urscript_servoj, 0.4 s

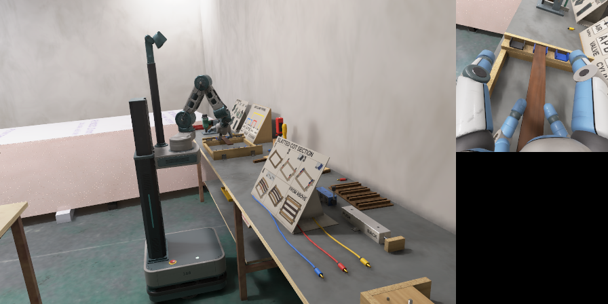R joints -70 95 25 137 -55 30 29, 376 308 112, 0 78 -63, 87 -31 -38, 118, tips 0 -93 157, 93 0 158, 0 44 159, -27 0 157. Torso joints 572. Base. Camera -42 -2009 597, 19 95 -25, 98 -21 -7
servoj([-1.2174, 1.6506, 0.4280, 2.3972, -0.9607, 0.5270, 0.5075])
rq_move(67)
set_thumb([0.000, -0.093, 0.157])
set_index([0.093, 0.000, 0.158])
set_middle([0.000, 0.044, 0.159])
set_ring([-0.027, 0.000, 0.157])
set_torso([0.572])
set_base([0.000, 0.000, 0.0000])

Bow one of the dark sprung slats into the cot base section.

servoj([-1.1922, 1.6286, 0.3664, 2.3771, -0.9755, 0.5907, 0.5869])
rq_move(90)
set_middle([0.000, 0.026, 0.154])
set_ring([-0.016, 0.000, 0.153])
set_base([0.000, 0.000, -0.0002])
